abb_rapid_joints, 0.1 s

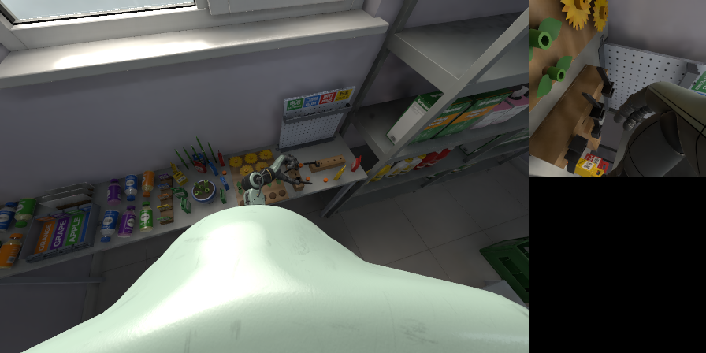R joints 1 -5 109 -57 -67 -11, 517 -219 948, -13 -87 -47, 99 -15 0, 88, tips 20 1 150, 30 109 150, 8 107 150, -13 48 80. Torso joints 716. Base. Camera 96 -9 1679, 50 -7 -87, -14 -99 0
MoveAbsJ [1.5,-4.5,109.5,-57.5,-66.7,-11.1], vmax, fine, tool0;
g_MoveTo 87.8;
Set_thumb [19.6,0.8,149.9];
Set_index [30.2,108.8,150.3];
Set_middle [8.1,106.8,150.0];
Set_ring [-13.3,48.3,79.5];
Set_torso [715.6];
Set_base [0.0,0.0,0.0];

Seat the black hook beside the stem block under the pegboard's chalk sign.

MoveAbsJ [3.4,-3.3,110.6,-53.3,-66.6,-13.8], vmax, fine, tool0;
g_MoveTo 74.8;
Set_thumb [19.6,6.4,148.9];
Set_index [30.2,98.8,150.3];
Set_middle [8.1,96.3,150.0];
Set_ring [-13.3,48.3,79.6];
Set_base [-0.1,0.0,0.0];
